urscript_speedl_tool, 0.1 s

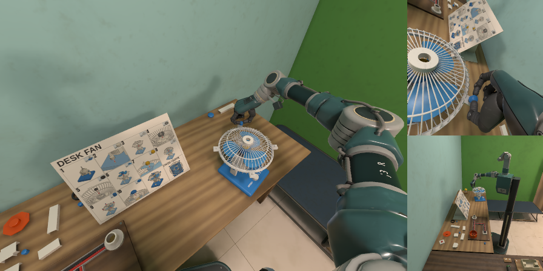R 167 527 532, 0 100 0, -100 0 -1, 4, tips 18 33 106, 22 59 108, 6 45 62, -10 43 56, -22 42 51. Base. Camera 722, 0 75 66, 100 0 0

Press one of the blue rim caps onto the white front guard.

speedl(in_tool([0.007, -0.007, 0.016, 0.00, 0.00, 0.00]), a=5)
rq_move(255)
set_thumb([0.000, 0.000, 0.000])
set_index([0.000, 0.000, 0.000])
set_middle([0.000, 0.000, 0.000])
set_ring([0.000, 0.000, 0.000])
set_little([0.000, 0.000, 0.000])
set_base([0.000, 0.000, 0.00])
